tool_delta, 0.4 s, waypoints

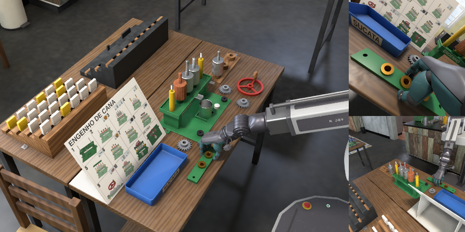R 136 1308 1088, -5 99 -9, -88 0 48, 41, tips 15 18 122, 21 74 123, 4 74 123, -13 74 120, -28 68 108. Base. Camera 1324, 0 70 71, 100 0 0

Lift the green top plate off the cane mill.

R500499498500500500504t500498499i500502500m500502500r500503500l500502500
